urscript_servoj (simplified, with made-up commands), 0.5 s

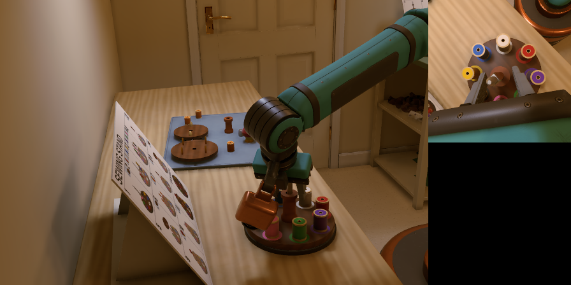R joints 2 10 97 -17 95 -37, 667 -86 91, -38 -28 -88, -60 80 1, 48. Camera 1229 634 601, -44 -81 -39, -87 50 -6
servoj([0.0340, 0.1819, 1.6996, -0.2973, 1.6522, -0.6496])
rq_move(144)

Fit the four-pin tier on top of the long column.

servoj([0.1037, 0.1178, 1.6532, -0.2944, 1.7144, -0.7205])
